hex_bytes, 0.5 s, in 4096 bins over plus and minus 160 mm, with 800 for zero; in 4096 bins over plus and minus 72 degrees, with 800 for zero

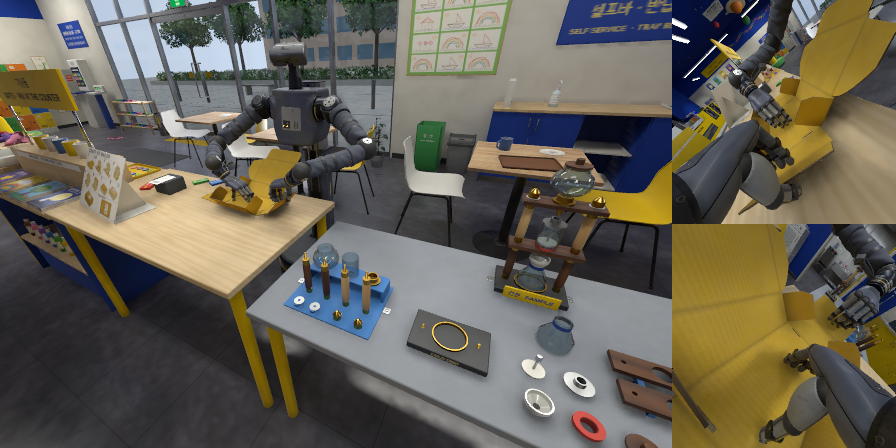R -489 598 1274, 3 100 -1, 97 -3 -25, 96, tips 15 -10 123, 21 102 125, 4 103 125, -13 103 121, -28 101 104. L -271 542 1149, -23 96 15, 80 27 -53, 25, tips 15 -12 124, 21 -50 125, 4 -54 126, -12 -55 122, -27 -54 109. Base. Camera 1394, -2 51 86, 100 4 0

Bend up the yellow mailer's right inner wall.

80080080080080080023E80080080080080080080C7FD8028008008008008008007FF7E680B7DE8037FDFFF82261E7827F08CC7998008477C98008428017FB82D801800800800
